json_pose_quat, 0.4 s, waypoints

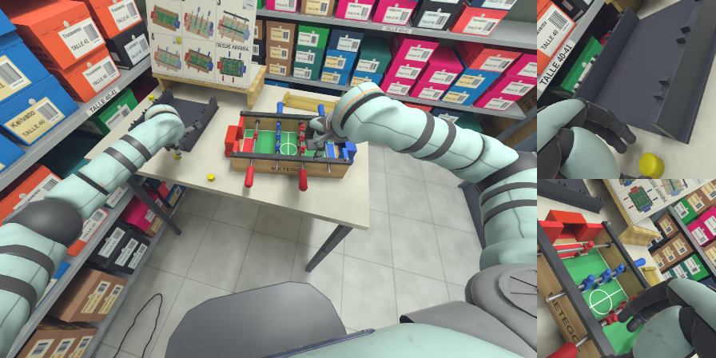R 453 -204 171, 0 0 -100, 100 2 0, 37, tips 12 15 105, 18 64 105, 3 65 106. L 644 187 38, 0 0 -100, -82 -57 0, 36, tips 13 -15 104, 18 -64 106, 3 -64 106. Base. Head -12 49. Camera 128 -16 549, 56 -13 -82, -20 -98 2
{"right": {"position": [0.453, -0.204, 0.171], "rotation": [0.001, -0.699, -0.715, 0.002], "gripper": 0.037, "thumb": [0.012, 0.015, 0.105], "index": [0.018, 0.064, 0.105], "middle": [0.003, 0.065, 0.106]}, "left": {"position": [0.644, 0.187, 0.038], "rotation": [0.002, 0.886, -0.464, 0.000], "gripper": 0.036, "thumb": [0.013, -0.015, 0.104], "index": [0.018, -0.064, 0.106], "middle": [0.003, -0.064, 0.106]}, "base": [0.000, 0.000, 0.000], "head": [-0.201, 0.849]}

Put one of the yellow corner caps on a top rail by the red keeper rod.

{"right": {"position": [0.454, -0.204, 0.172], "thumb": [0.012, 0.014, 0.105], "index": [0.018, 0.065, 0.105], "middle": [0.003, 0.065, 0.105]}, "left": {"position": [0.645, 0.187, 0.032]}}
